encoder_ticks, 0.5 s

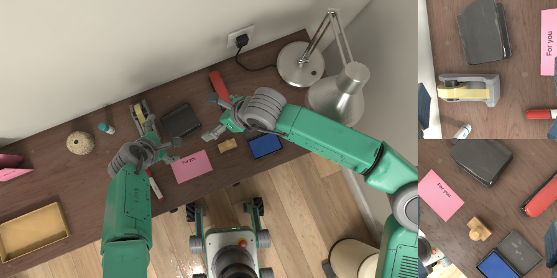R joints 119 9 66 75 130 56 5, 582 40 212, 13 41 -90, 77 -62 -17, 116. L joints 152 -12 -4 111 -122 30 -110, 547 198 164, 36 -25 -90, -87 -43 -23, 116. Torso joints 234. Base. Camera 429 82 1022, 12 -1 -99, -8 -100 0
3397,2149,2797,2901,3530,2687,2107,116,3779,1907,2007,3306,661,2389,795,116,234,0,0,2048

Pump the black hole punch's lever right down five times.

done
